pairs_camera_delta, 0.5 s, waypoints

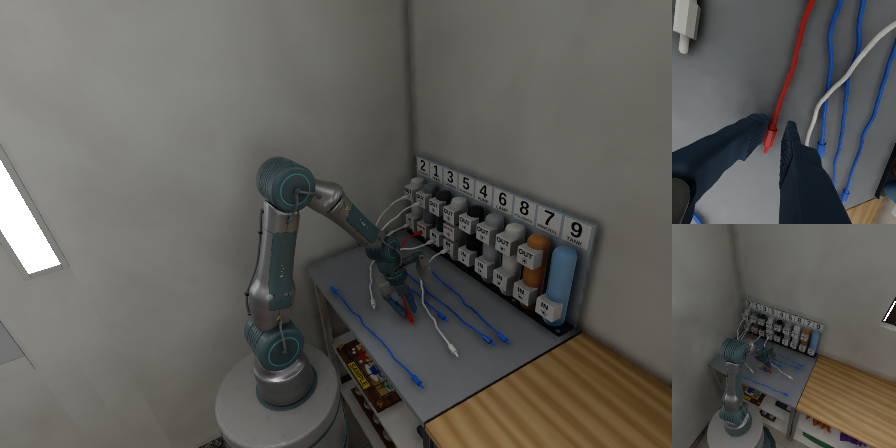R 235 263 1205, 41 78 46, 90 -41 -11, 21. Base. Camera 867, -13 -87 -48

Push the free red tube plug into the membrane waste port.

position x=+4 y=+17 z=+10 rotation rx=+0.1 ry=+0.1 rz=-0.2 | base forward=+0 left=+0 turn_left=+0.0
